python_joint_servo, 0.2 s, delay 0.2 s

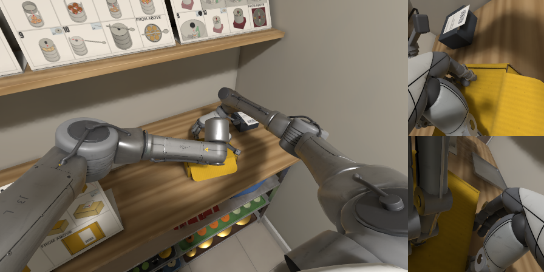R joints 46 42 -37 62 102 -68 -71, 712 -279 59, 3 17 -98, 21 96 17, 40, tips 14 22 135, 25 79 135, 6 79 135, -11 79 131. L joints 85 -3 -100 74 48 -52 61, 570 -290 97, 9 18 -98, -63 78 8, 104, tips 9 10 133, 25 -113 135, 7 -113 135, -11 -113 132. Torso joints 859. Base. Head -23 45. Camera 131 -35 700, 65 -28 -71, -39 -92 0
right.servo_j([0.801, 0.739, -0.652, 1.085, 1.785, -1.178, -1.232])
right.gripper.move(0.040)
right.move_thumb(0.014, 0.022, 0.135)
right.move_index(0.025, 0.079, 0.135)
right.move_middle(0.006, 0.079, 0.135)
right.move_ring(-0.011, 0.079, 0.131)
left.servo_j([1.485, -0.057, -1.746, 1.287, 0.846, -0.899, 1.068])
left.gripper.move(0.104)
left.move_thumb(0.009, 0.010, 0.133)
left.move_index(0.025, -0.113, 0.135)
left.move_middle(0.007, -0.113, 0.135)
left.move_ring(-0.011, -0.113, 0.132)
torso.move(0.859)
base.move(0.000, 0.000, 0.000)
head.move(-0.402, 0.780)

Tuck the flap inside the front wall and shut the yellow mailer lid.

right.servo_j([0.800, 0.741, -0.652, 1.090, 1.785, -1.177, -1.229])
right.move_index(0.025, 0.078, 0.135)
right.move_middle(0.006, 0.079, 0.136)
right.move_ring(-0.011, 0.079, 0.132)
left.servo_j([1.319, 0.032, -1.737, 1.446, 0.393, -0.981, 1.453])
left.move_thumb(0.008, 0.010, 0.133)
left.move_index(0.027, -0.111, 0.136)
left.move_middle(0.008, -0.112, 0.136)
